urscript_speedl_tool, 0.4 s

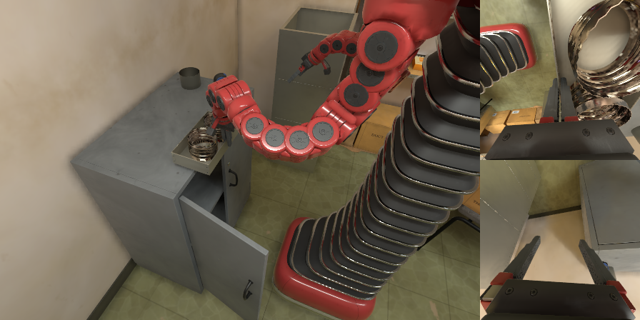R 267 659 1225, -42 82 39, -68 0 -73, 80. L -50 677 763, 5 98 19, -92 -3 39, 3. Camera 1616, 0 71 70, 100 1 0

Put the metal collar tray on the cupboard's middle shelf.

speedl(in_tool([0.000, 0.002, 0.000, 0.00, 0.00, 0.00]), a=5) # right
rq_move(0) # right
speedl(in_tool([0.087, -0.152, -0.023, 0.00, 0.00, 0.00]), a=5) # left
rq_move(255) # left
